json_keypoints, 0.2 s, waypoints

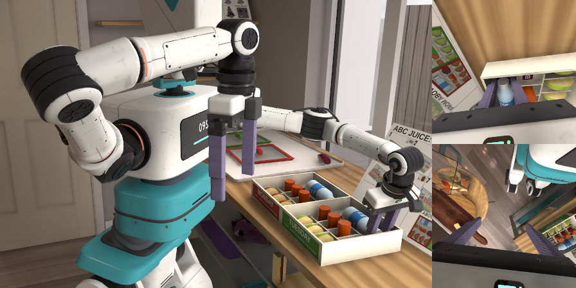R 316 -197 1098, 0 0 -100, 0 100 0, 128. L 550 232 826, -18 29 -94, -72 -69 -7, 35. Base. Camera 608 -877 1394, -42 86 -29, 90 44 0
{"right": {"points": [315.7, -197.1, 1218.4, 315.7, -271.1, 1098.4, 315.6, -123.1, 1098.4]}, "left": {"points": [571.9, 197.3, 938.7, 530.2, 213.1, 824.0, 569.8, 251.2, 828.1]}, "base": [0.0, 0.0, 0.000]}

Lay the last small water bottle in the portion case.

{"right": {"points": [315.9, -197.2, 1217.6, 315.8, -271.2, 1097.6, 315.8, -123.2, 1097.6]}, "left": {"points": [576.8, 188.5, 958.4, 534.5, 204.3, 843.8, 574.5, 242.1, 847.6]}, "base": [0.2, 0.0, 0.000]}
